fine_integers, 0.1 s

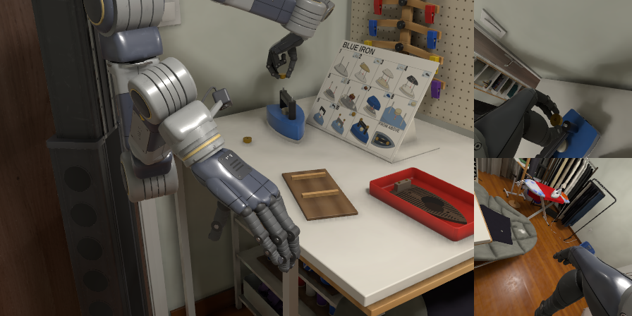R 302 -419 1040, 0 0 -100, 94 -34 0, 96, tips 15 -12 123, 21 106 124, 4 106 125, -13 107 122, -28 104 102. L 259 636 988, 0 0 -100, 100 2 0, 17, tips 15 -30 124, 24 -63 125, 5 -61 125, -10 -43 56, -22 -42 51. Base. Camera 394 -1030 1441, -16 90 -41, 99 16 -4
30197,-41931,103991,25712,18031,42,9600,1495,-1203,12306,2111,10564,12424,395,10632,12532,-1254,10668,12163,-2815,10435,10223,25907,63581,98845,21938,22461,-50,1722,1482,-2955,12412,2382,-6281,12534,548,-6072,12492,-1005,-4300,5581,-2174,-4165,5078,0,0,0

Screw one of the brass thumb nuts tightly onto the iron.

30194,-41941,104017,25709,18024,39,9600,1492,-1200,12307,2112,10562,12425,393,10631,12533,-1256,10666,12164,-2816,10434,10224,26113,63738,98843,21819,22535,57,241,1701,-4948,11800,2189,-5083,12134,535,-5306,12183,-1018,-4328,5559,-2106,-4088,5158,0,1,0
